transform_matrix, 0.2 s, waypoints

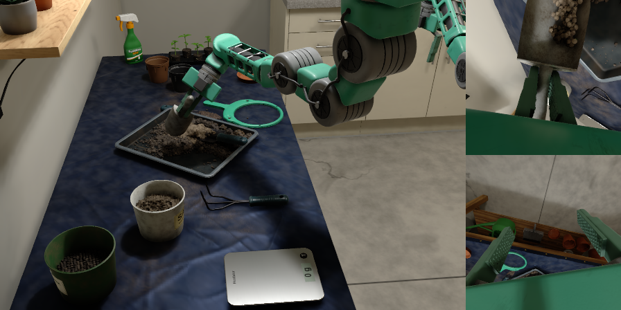R 378 -430 268, 7 7 -99, -100 2 -7, 104. L 615 342 169, 1 71 -70, -69 -50 -52, 17. Base. Camera -627 980 913, 70 -47 -54, -56 -83 -2
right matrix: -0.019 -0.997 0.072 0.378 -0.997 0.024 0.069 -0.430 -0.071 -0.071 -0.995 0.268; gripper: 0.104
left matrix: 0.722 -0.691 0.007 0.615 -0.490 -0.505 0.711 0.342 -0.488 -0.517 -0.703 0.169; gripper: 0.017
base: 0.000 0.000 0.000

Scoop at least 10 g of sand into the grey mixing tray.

right matrix: -0.019 -0.997 0.072 0.378 -0.997 0.024 0.070 -0.429 -0.072 -0.070 -0.995 0.268
left matrix: 0.578 -0.814 0.055 0.628 -0.472 -0.279 0.836 0.332 -0.665 -0.509 -0.546 0.175; gripper: 0.000
